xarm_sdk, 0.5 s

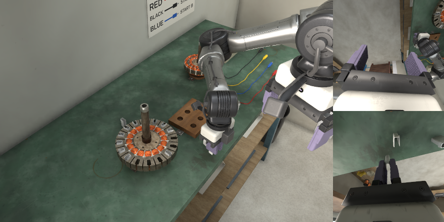R 483 -217 52, 1 0 -100, -97 -24 -1, 12. L 530 11 379, 0 0 -100, 0 -100 0, 94. Base. Camera 912 208 746, -38 -63 -68, -85 52 0
right.set_servo_cartesian([483.2, -216.7, 52.1, -179.7, -0.1, -76.4])
right.set_gripper_position(106)
left.set_servo_cartesian([530.4, 11.1, 379.0, -180.0, 0.0, 0.1])
left.set_gripper_position(850)
base.move(0.0, 0.0, 0.0)

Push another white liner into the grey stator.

right.set_servo_cartesian([543.1, -187.1, 132.2, -180.0, 0.0, -96.4])
right.set_gripper_position(83)
left.set_servo_cartesian([530.8, 10.7, 379.5, -180.0, 0.0, 0.0])
base.move(0.0, -0.2, 0.0)
